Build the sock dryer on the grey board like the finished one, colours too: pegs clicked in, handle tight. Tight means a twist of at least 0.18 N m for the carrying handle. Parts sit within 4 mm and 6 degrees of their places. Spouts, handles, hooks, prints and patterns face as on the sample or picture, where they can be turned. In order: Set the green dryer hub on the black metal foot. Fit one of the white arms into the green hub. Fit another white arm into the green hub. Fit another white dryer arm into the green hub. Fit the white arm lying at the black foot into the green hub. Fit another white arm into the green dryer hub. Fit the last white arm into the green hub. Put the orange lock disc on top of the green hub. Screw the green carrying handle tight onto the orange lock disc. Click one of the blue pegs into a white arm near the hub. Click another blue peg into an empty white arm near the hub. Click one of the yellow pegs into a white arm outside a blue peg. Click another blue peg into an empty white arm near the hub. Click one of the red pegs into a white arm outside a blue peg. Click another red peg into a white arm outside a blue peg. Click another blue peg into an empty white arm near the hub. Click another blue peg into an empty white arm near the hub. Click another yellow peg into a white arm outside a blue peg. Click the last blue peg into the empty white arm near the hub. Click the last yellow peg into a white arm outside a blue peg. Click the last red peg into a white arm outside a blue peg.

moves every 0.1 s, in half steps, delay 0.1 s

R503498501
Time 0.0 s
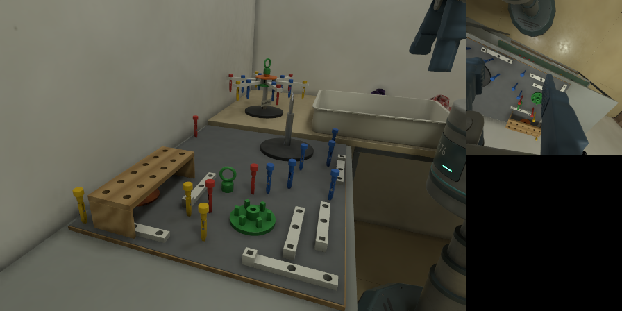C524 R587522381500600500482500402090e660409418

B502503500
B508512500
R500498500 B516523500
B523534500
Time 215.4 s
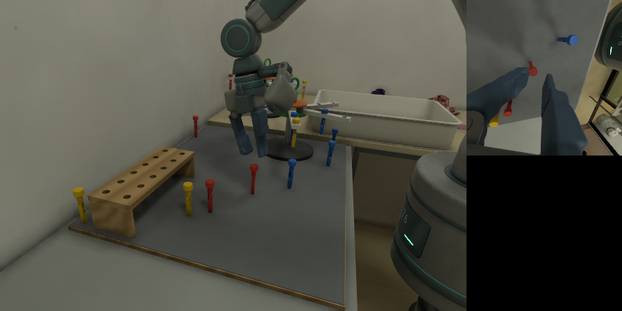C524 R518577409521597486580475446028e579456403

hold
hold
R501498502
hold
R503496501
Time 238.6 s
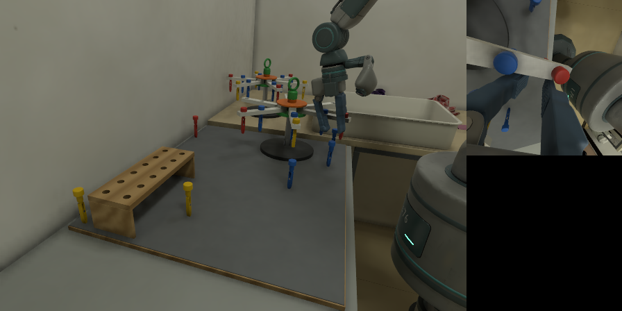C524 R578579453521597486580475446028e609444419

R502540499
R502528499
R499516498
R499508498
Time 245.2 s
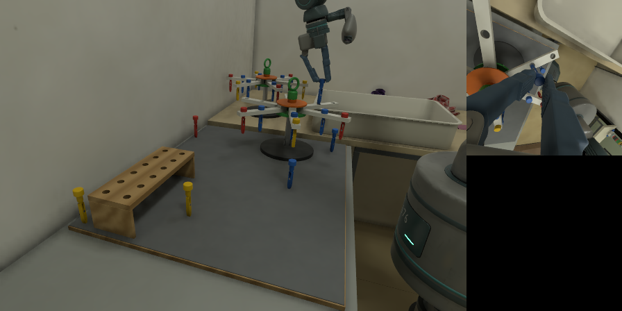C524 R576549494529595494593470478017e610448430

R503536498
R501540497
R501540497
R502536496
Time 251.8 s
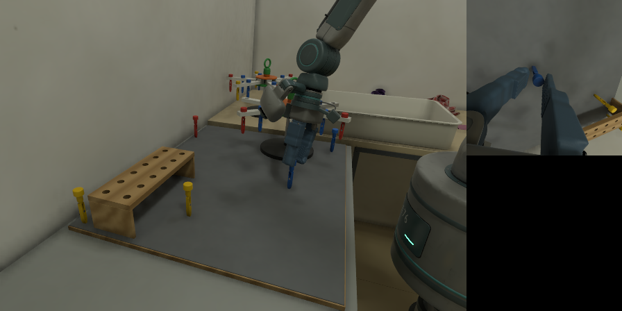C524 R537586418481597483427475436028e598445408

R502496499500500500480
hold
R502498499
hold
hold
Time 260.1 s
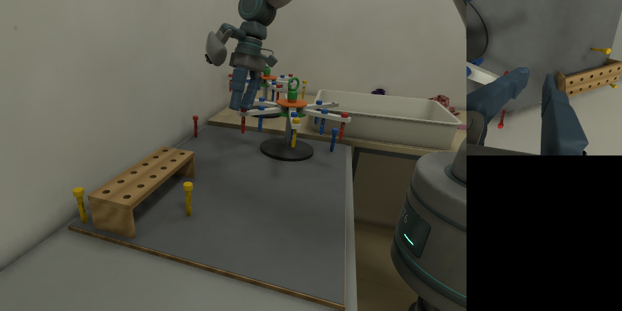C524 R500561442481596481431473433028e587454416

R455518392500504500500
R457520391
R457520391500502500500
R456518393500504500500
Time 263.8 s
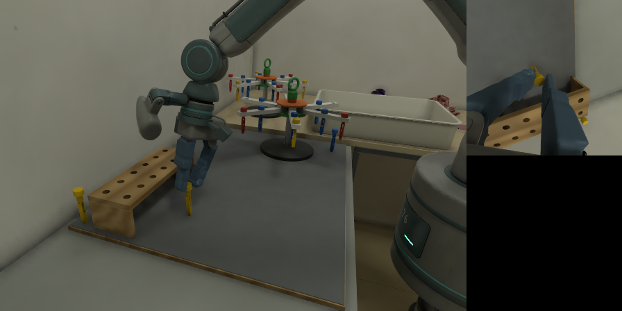C524 R475586385482597484427475436017e565468393

hold
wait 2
R508478507498502501500
R516460516498504501500
R534450534500506500500
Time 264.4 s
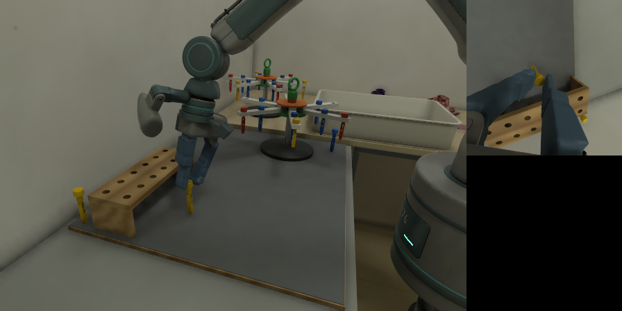C524 R476582387481597483426474437017e567465393

R550452550500510500500
R563450568500514500500
R573452578500514500500
R577452580500514500500
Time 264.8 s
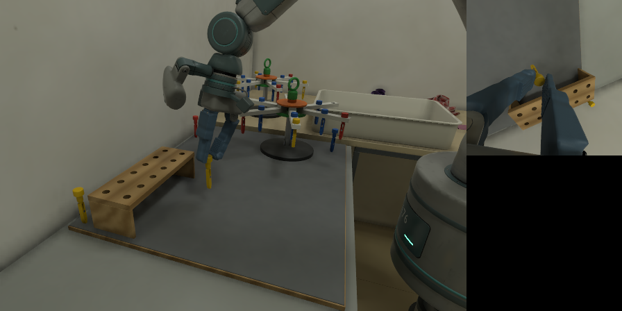C524 R489572400478596485421474444017e580454399

R578452582500516500500
R576452583500516500500
R578452582500516500500
R577452580500516500500
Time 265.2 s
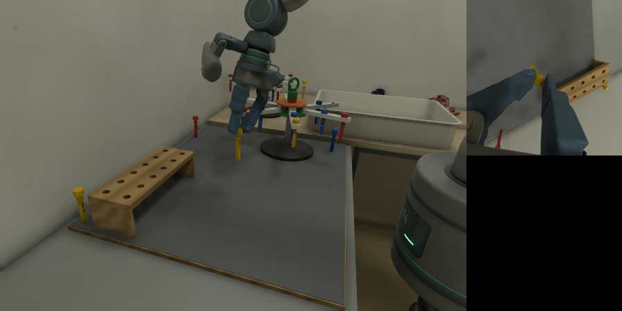C524 R506562418475596487415472455017e596445403

R577452580502516499500
R578452582501516497500
R576452583500516500500
R576454583500516500500
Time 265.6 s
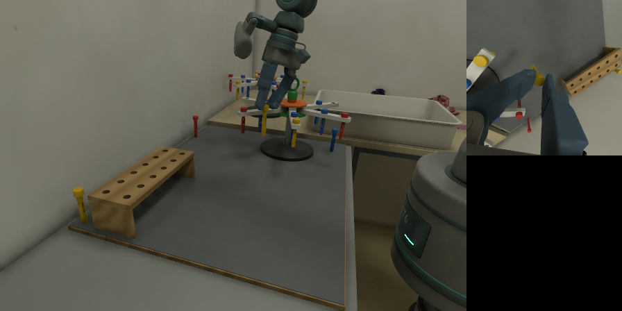C524 R522552436473596489411471465017e611440405

R578454582502518499500
R578458582502518499500
R581466583502516499500
R581478587500516500500
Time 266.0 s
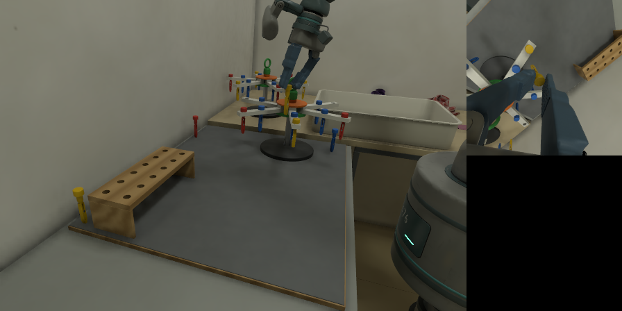C524 R539543454471596493407471477017e622437405

R582486589500518500500
R582492589502518499500
R584496588502518499500
R584498588502518499500
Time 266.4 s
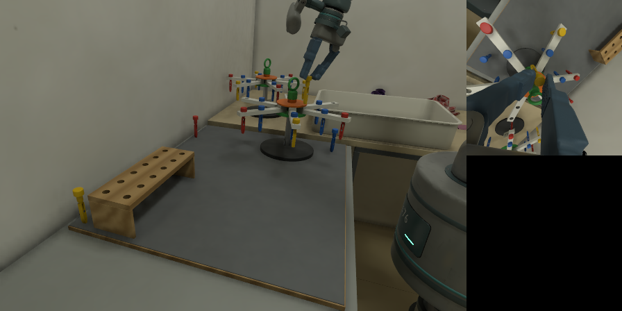C524 R556542473470595496405469489017e627437408

R584498588502518499500
R584496588502518499500
R580496585502516499500
R568502574502514499500
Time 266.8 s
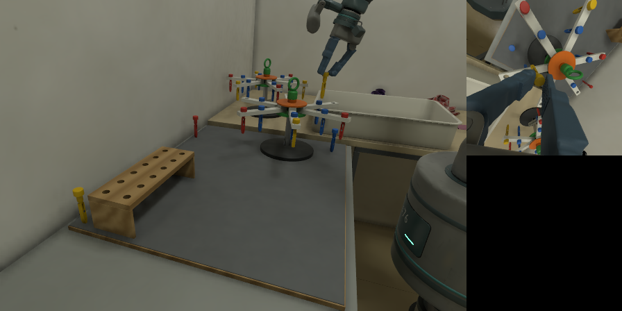C524 R574541492469595500405469502017e629438415

R558506559500512500500
R539512540502508499500
R522518522502506499500
R509512508
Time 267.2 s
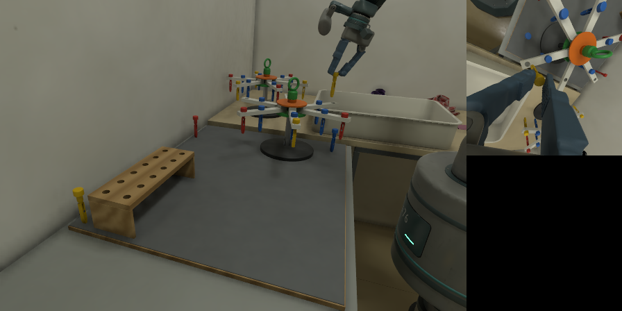C524 R583544502469595502405469508017e630439421

hold
hold
R501498497
hold
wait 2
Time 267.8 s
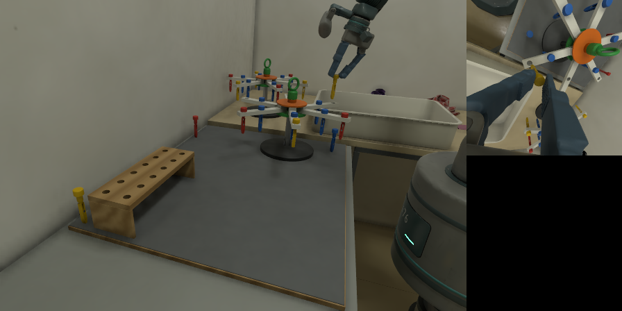C524 R583545502469595502405469508017e630440421

R501498495
hold
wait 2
R507500496
R511502496497500499500
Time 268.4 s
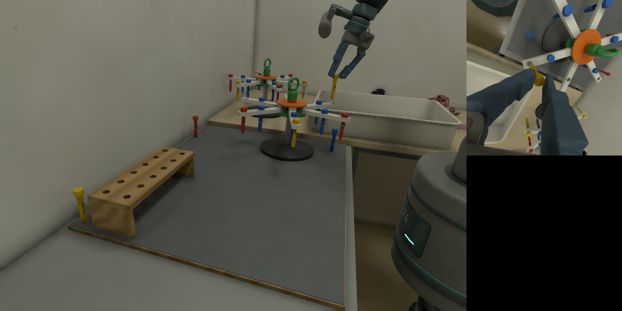C524 R583545502469595502405469508017e630440421

R510504497
R503504498
R501506497
R501510497
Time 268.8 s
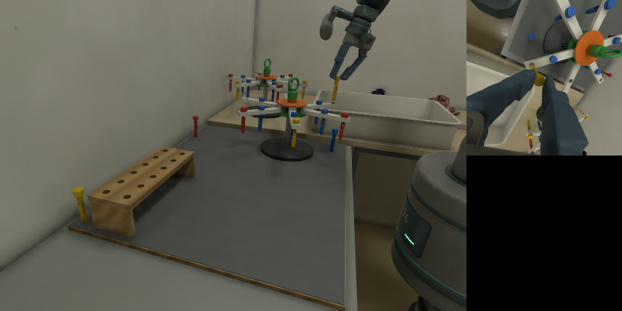C524 R584547502470595501405470509017e630440422

R501520497
R501528497
R502536496
R502542496
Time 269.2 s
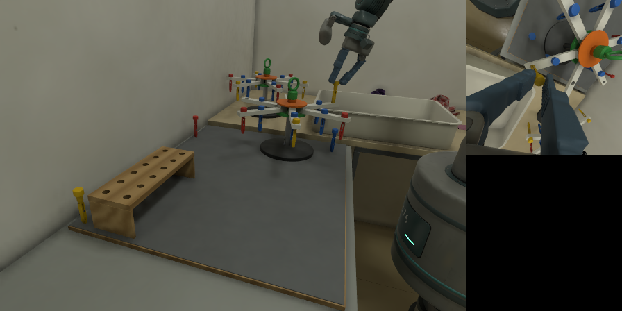C524 R584552502470595501405470509017e629441425

R503542498
R502538499
R501534497
R501532497
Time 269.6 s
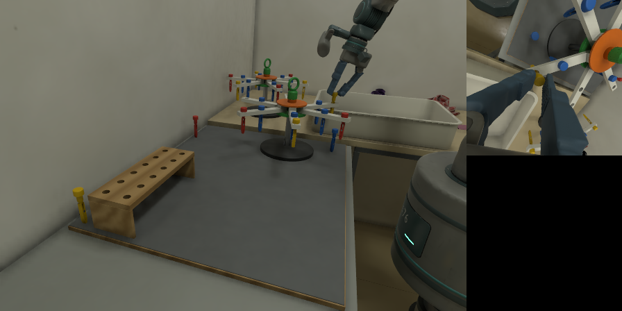C524 R584562502470595501405470509017e628443429

R502526496
R502518496
R502516496
R502520496
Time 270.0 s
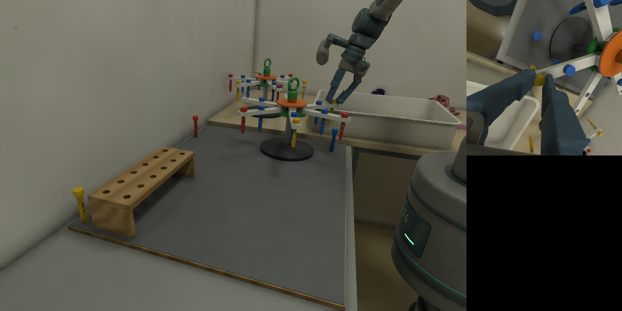C524 R584566502469595502405469509017e627444432

R501520497
R501516497
R501502497
R501488497
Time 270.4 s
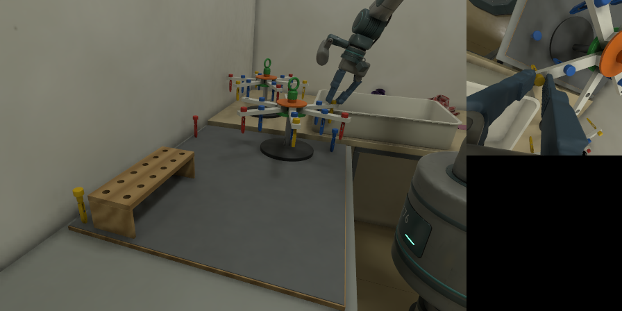C524 R584566502469595502405469509017e627444432

R502486496
R502490496
hold
hold
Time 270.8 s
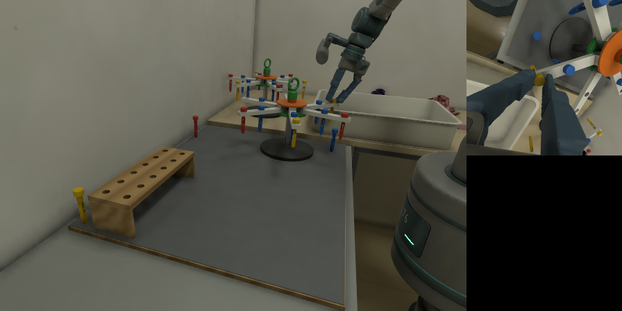C524 R584565502470595501405470509017e627444431

R502496496
hold
hold
hold
R501498497
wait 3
R501496497500500500511
hold
hold
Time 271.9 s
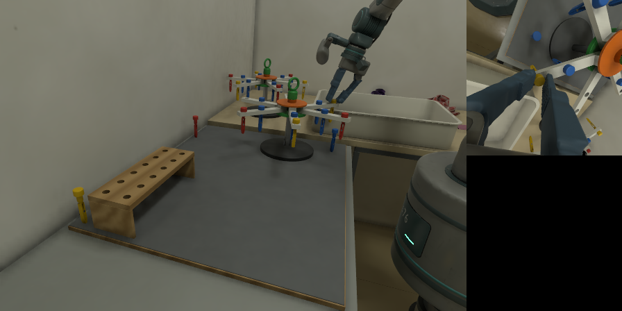C524 R584566502469595501405469509017e627444431

hold
hold
hold
R503494498
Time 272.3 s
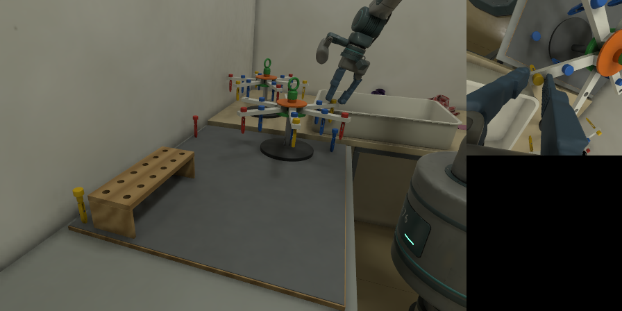C524 R584565502470595501405470509027e627444431

R502478499
R498464492502498499500
R497474467501488497500
R498498441501476495500
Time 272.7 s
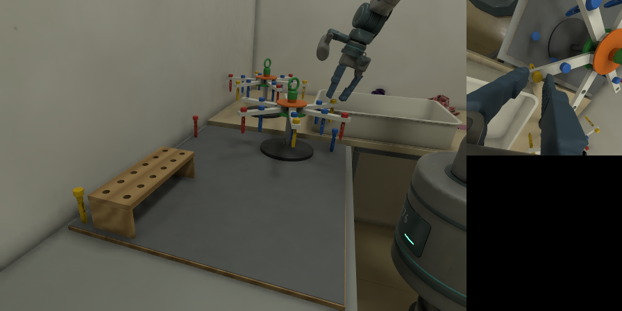C524 R584561500470595501405470507028e628442427

R500528433501470495500
R498550434501472495500
R501556446501478497500
R500550461501484497500
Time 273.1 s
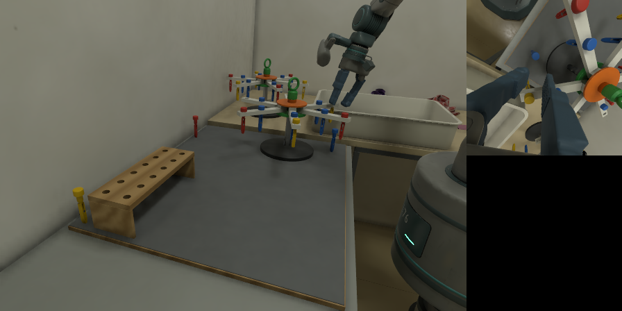C524 R583569487474597497404474487028e626442425

R503540477499492498500
R502528487500496500500
R501512495
hold
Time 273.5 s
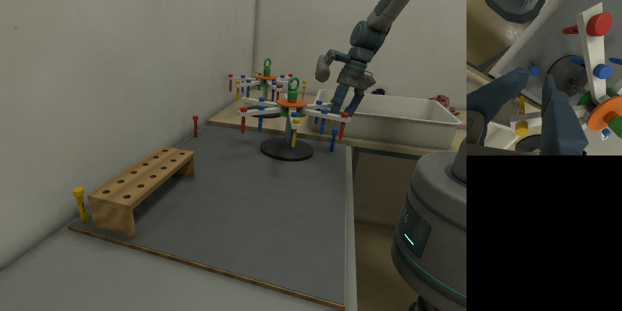C524 R583577483475597495405475481028e624443428

hold
R502506499
R500518500
R500532500
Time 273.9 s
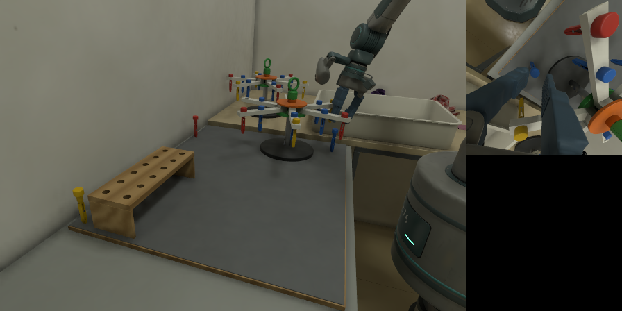C524 R583579483475597495405475481028e623444430

R501538497
R503532498
R505518497
R503506498
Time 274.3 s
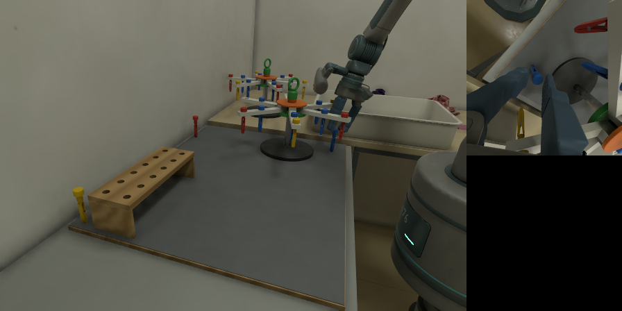C524 R583586483475597495405475481028e621447435

hold
R502498499
hold
R501498497500500500480
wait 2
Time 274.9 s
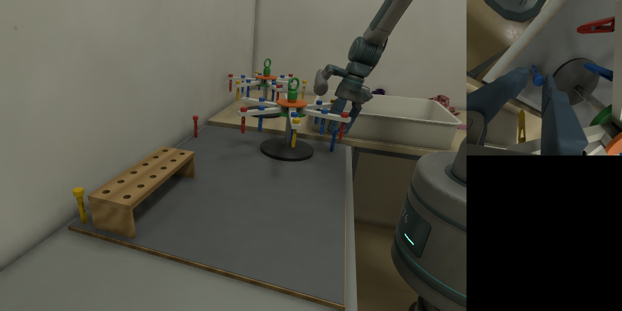C524 R583586483475597495405475481028e621447435

hold
hold
hold
hold
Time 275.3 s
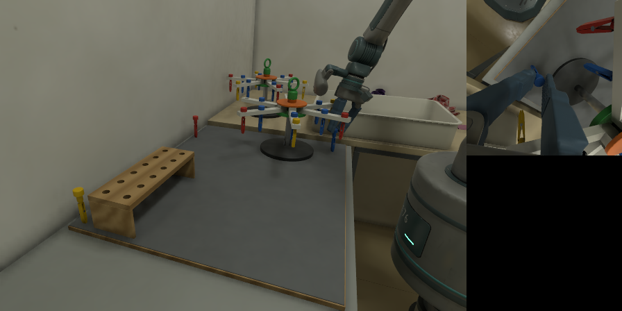C524 R583586483475597495405475481017e621447435

hold
R502474499
R500450500500498500500
R497426502500494500500
R490412506500490500500
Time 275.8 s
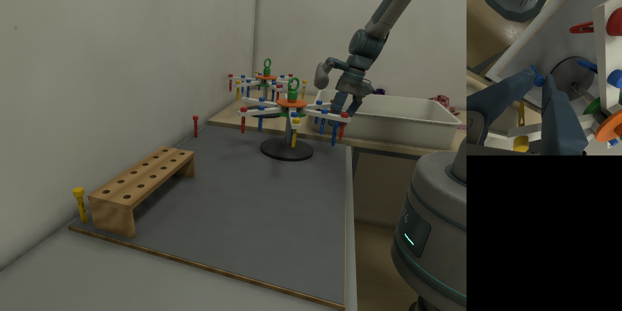C524 R583577483475597495405475479017e624444429

R482396513498486501500
R477386516498480501500
R470382520499474503500
R464388526499468503500
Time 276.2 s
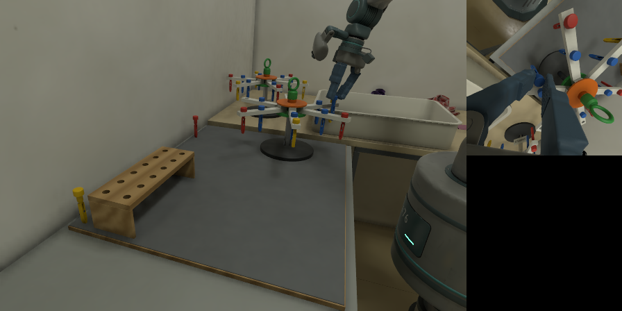C524 R578554487476597491409475466017e627440420

R447408540498454504500
R427434554496438505500
R413468562496428505500
R413492562496426505500
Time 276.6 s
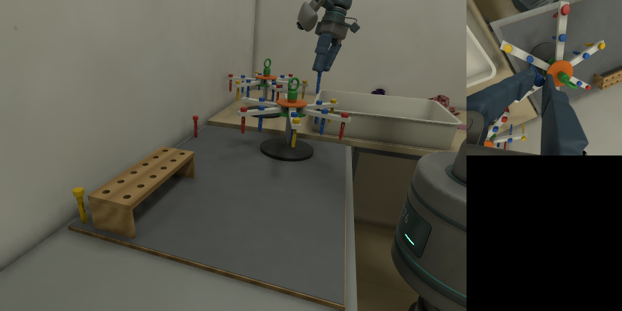C524 R563539498481596480432472432017e618446432

R425508553496434505500
R440516544498446504500
R464526526499466503500
R483530510499484503500
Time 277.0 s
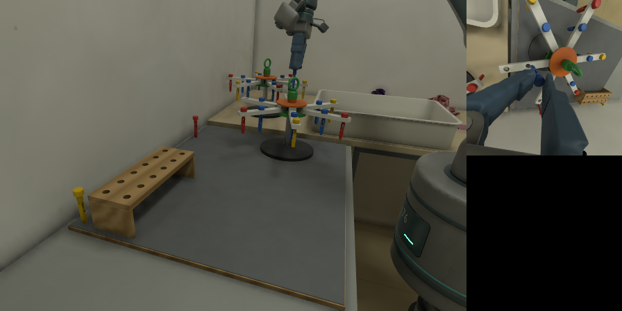C524 R550542508489595471464469412017e606460447

R497518502
hold
hold
R501498497
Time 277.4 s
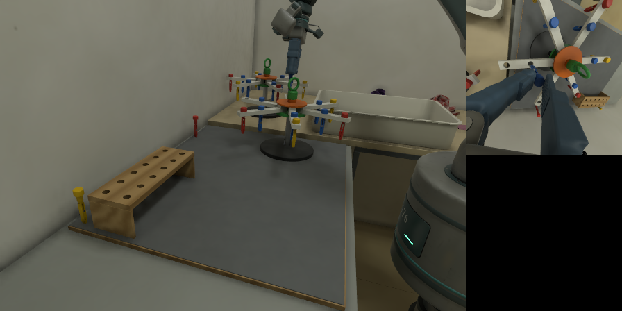C524 R549545509489595471466469411017e605461448

hold
R501502497501498497500
R502506496
R502512496
R503516498
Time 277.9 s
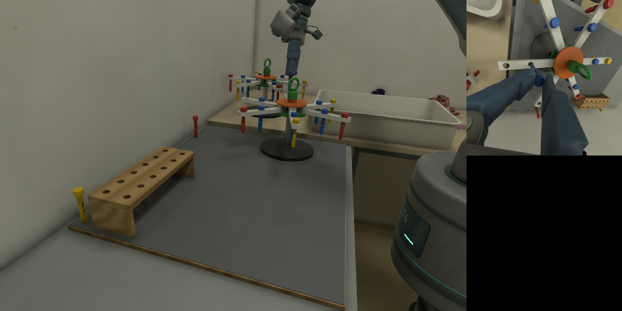C524 R549547508490595471466469411017e604462449

R503522498
R502528496
R502536496
R501542497
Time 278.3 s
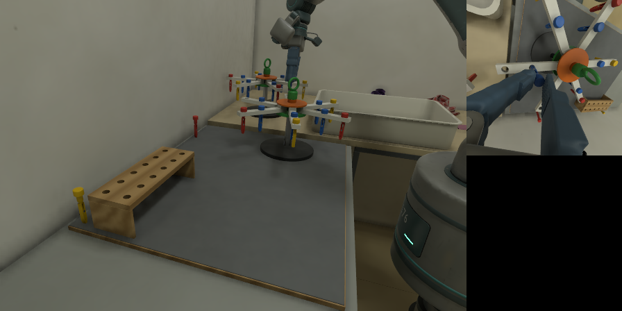C524 R549553508490595471466469411017e604463450

R502542499
R502536499
R502532496
R502532496
